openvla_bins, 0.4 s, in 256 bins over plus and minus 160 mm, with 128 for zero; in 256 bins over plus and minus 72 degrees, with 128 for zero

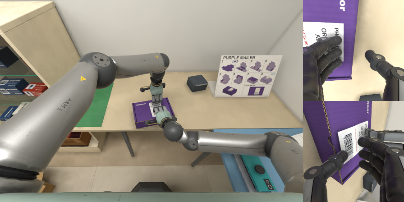R 44 72 695, -18 -20 96, -14 -96 -22, 18, tips 0 -18 145, 23 16 147, 0 17 147, -23 16 146. L 24 -21 797, -2 53 85, -22 -83 52, 40, tips 0 30 145, 23 -28 147, 0 -28 147, -23 -28 147. Base. Head 0 50. Camera 694, 0 -64 -77

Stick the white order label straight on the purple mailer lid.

130 135 126 131 127 129 36 128 128 128 128 128 128 128 128 128 128 128 128 128 128 128 128 128 128 97 128 128 128 128 128 128 128 128 128 128 128 128 128 128 128 128 128
